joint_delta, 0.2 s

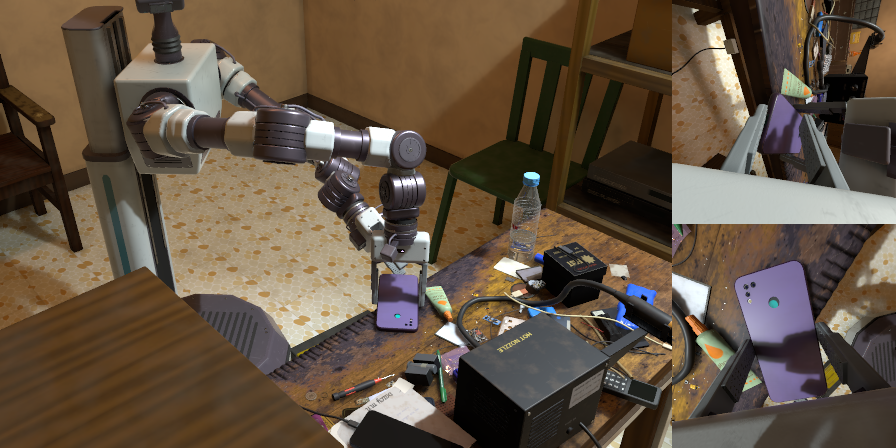R joints 108 35 -127 63 -80 12 26, 589 -435 13, -1 -24 -97, -100 3 1, 81. L joints 60 -18 -72 63 -16 -44 -48, 598 -357 28, 62 -63 -47, 5 -56 82, 42. Torso joints 537. Camera 564 -1512 874, -7 84 -53, 100 7 -3

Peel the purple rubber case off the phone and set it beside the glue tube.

R501503512509506507515484 L495489493487520531499497
